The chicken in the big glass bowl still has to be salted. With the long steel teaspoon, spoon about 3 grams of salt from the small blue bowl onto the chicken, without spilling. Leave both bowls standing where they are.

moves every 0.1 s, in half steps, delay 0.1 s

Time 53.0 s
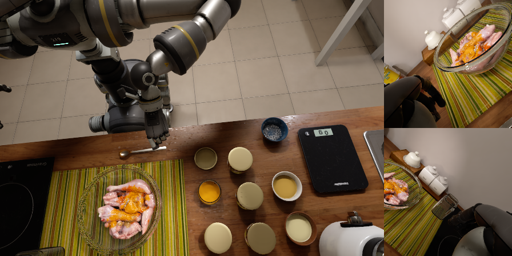C567 R376611313500600500508500400080t513490603i518589604m503590605r489590602l476588586e296583331 L459661310500600499488501599026t513487590i513434591m506463563r492467556l482467550e513612390

hold
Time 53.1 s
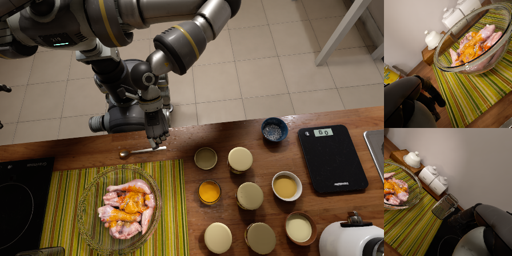C567 R376611313500600500508500400080t513490603i518589604m503590605r489590602l476588586e296583331 L459661310500600499488501599026t513487590i513434591m506463563r492467556l482467550e513612390

done
